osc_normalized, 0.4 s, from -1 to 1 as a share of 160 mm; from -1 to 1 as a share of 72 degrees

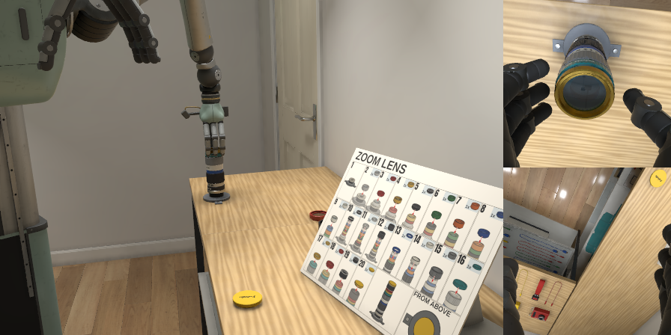R 515 45 1348, 0 0 -100, 0 100 0, 126, tips 0 -75 145, 23 74 147, 0 74 147, -23 74 147. L -131 682 1021, 0 -1 -100, -87 49 -1, 68, tips 0 43 145, 23 -42 146, 0 -43 147, -23 -41 147. Base. Camera 1231 -270 1363, -75 61 -24, 64 77 -5

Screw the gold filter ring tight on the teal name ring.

[0.000, 0.000, 0.000, 0.000, 0.000, 0.000, -1.00, 0.000, 0.000, 0.000, 0.000, 0.000, 0.000, 0.000, 0.000, 0.000, 0.000, 0.000, 0.000, -0.002, -0.012, -0.001, -0.002, 0.005, 0.659, -0.08, 0.000, 0.000, 0.000, 0.000, 0.000, 0.000, 0.000, 0.000, 0.000, 0.000, 0.000, 0.000, 0.000, 0.000, 0.000]
